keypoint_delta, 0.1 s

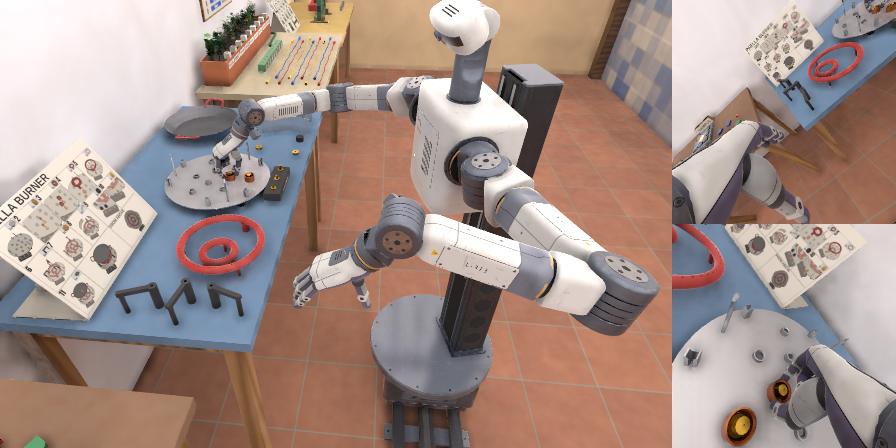R -365 774 1234, 0 100 0, -91 0 -40, 17, tips 15 25 124, 15 68 125, 7 45 62, -10 43 55, -22 42 51. L -6 597 526, 0 100 0, 98 0 -20, 96, tips 15 12 123, 21 -106 124, 4 -106 125, -13 -107 122, -28 -104 102. Base. Camera 819, 0 63 78, 100 1 0

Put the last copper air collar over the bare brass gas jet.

R500501500487500494513500506t501500500i500499500m500499501r500500500l500500500 L500500500 B500500500
